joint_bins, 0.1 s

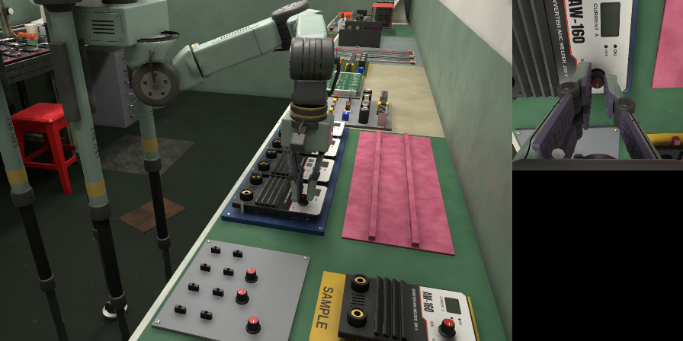R joints -27 109 87 107 70 88 13, 637 -226 870, 0 0 -100, 100 -6 0, 13. Torso joints 579. Base. Camera 735 -927 1264, -24 86 -45, 96 26 0

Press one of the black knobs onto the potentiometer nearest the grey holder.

128 128 128 128 128 128 128 17 128 128 128 128
